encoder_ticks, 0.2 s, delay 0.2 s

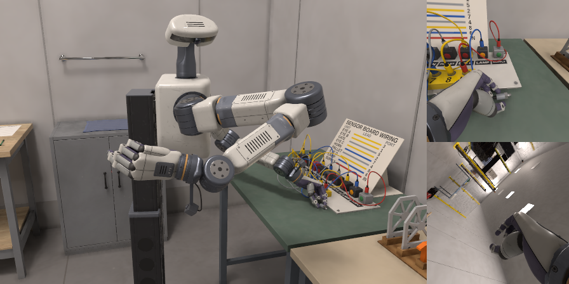R joints 104 26 103 125 -48 47 -135, -99 -525 453, -76 60 25, -60 -79 8, 12, tips 15 28 125, 15 66 125, 6 44 74, -10 40 66, -22 39 59. L joints 31 28 -59 88 5 -44 101, 606 62 16, 23 -57 -79, -92 -38 0, 11, tips 15 -29 124, 15 -65 125, 7 -44 74, -10 -40 66, -22 -39 60. Torso joints 816. Base. Camera 58 -1311 710, 6 96 -29, 100 -7 0
3228,2344,3216,3466,1507,2588,510,12,15,28,125,15,66,125,6,44,74,-10,40,66,-22,39,59,2404,2369,1376,3052,2110,1552,3197,11,15,-29,124,15,-65,125,7,-44,74,-10,-40,66,-22,-39,60,816,0,0,2048

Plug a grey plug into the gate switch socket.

3228,2343,3217,3466,1507,2590,509,12,15,28,125,15,66,125,6,44,74,-10,40,66,-21,39,59,2402,2367,1376,3044,2107,1558,3197,11,15,-29,124,15,-65,125,7,-43,74,-10,-41,65,-22,-39,60,816,0,0,2048
